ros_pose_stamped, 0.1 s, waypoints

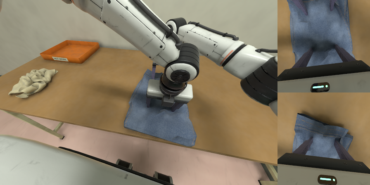R 564 -6 831, 0 -1 -100, 6 -100 1, 95. L 397 -15 832, 25 2 -97, 6 -100 -1, 100. Base. Head 15 48. Camera 145 20 1184, 65 17 -74, 26 -97 0
right_pose: {position: {x: 0.5641, y: -0.0059, z: 0.8311}, orientation: {x: 1.000, y: 0.030, z: -0.002, w: 0.004}}
right_gripper: {position: 0.0950}
left_pose: {position: {x: 0.3970, y: -0.0150, z: 0.8319}, orientation: {x: -0.992, y: -0.031, z: -0.125, w: 0.007}}
left_gripper: {position: 0.0999}
base: {forward: 0.0000, left: 0.0000, turn_left: 0.000}
head: {pan: 0.262, tilt: 0.836}

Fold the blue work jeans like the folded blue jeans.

right_pose: {position: {x: 0.5644, y: -0.0038, z: 0.8288}, orientation: {x: 0.999, y: 0.036, z: -0.002, w: 0.000}}
right_gripper: {position: 0.0949}
left_pose: {position: {x: 0.3964, y: -0.0160, z: 0.8299}, orientation: {x: -0.992, y: -0.031, z: -0.122, w: 0.007}}
left_gripper: {position: 0.1002}
head: {pan: 0.260, tilt: 0.836}
